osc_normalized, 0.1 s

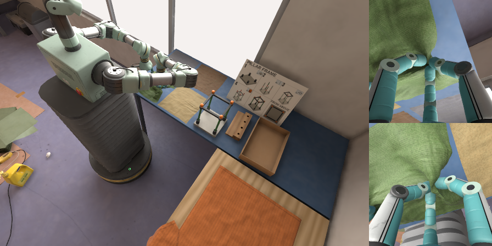R 419 -165 850, 0 0 -100, -86 -50 0, 5, tips 0 -3 144, 14 8 144, -10 6 144. L 420 -23 851, 0 0 -100, 0 100 0, 6, tips 0 6 145, 14 -8 144, -9 -7 144. Base. Camera -296 -799 1875, 46 26 -85, 59 -81 7

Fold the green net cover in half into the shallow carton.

[0.000, 0.000, 0.000, 0.000, 0.000, 0.000, 1.00, 0.000, 0.000, 0.000, 0.000, 0.000, 0.000, 0.000, 0.000, 0.000, 0.003, -0.002, 0.004, 0.000, 0.000, 0.000, 1.00, 0.000, 0.000, 0.000, 0.000, 0.000, 0.000, 0.000, 0.000, 0.000, 0.000, 0.000, 0.000]
